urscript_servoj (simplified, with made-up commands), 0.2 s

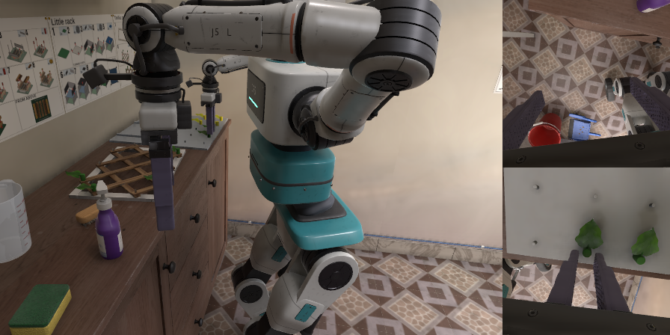R joints 69 121 -83 117 -85 75 15, 205 -558 42, 0 0 -100, -33 -94 0, 23. L joints -11 124 26 112 125 -88 33, 364 346 238, 0 0 -100, 0 -100 0, 128. Torso joints 338. Base. Camera 339 860 529, -20 -89 -42, -98 20 4
right: servoj([1.2025, 2.1118, -1.4511, 2.0394, -1.4909, 1.3136, 0.2655])
right: rq_move(209)
left: servoj([-0.1926, 2.1597, 0.4523, 1.9565, 2.1833, -1.5360, 0.5698])
left: rq_move(0)
set_torso([0.338])
set_base([0.000, 0.000, 0.0000])

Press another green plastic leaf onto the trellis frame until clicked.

right: servoj([1.1924, 2.1020, -1.4841, 2.0374, -1.5091, 1.2730, 0.2722])
set_base([0.000, 0.000, 0.0003])
